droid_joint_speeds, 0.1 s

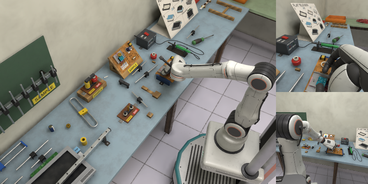R joints 17 -5 128 -80 55 131, 516 -305 68, 49 -24 -84, -34 -94 7, 19, tips 24 38 154, 24 95 157, 9 62 102, -14 58 89, -31 57 80. Torso joints 270. Base. Camera 352 851 1257, 18 -60 -78, -96 -29 1

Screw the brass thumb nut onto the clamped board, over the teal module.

[-0.24, -0.02, -0.28, 0.20, 0.33, -0.60, 0.86, 0.000, 0.000, 0.000, 0.000, 0.000, 0.000, 0.000, -0.003, 0.011, 0.000, 0.000, 0.000, 0.000, 0.000, 0.000, -0.001, 0.000, 0.000, 0.00]
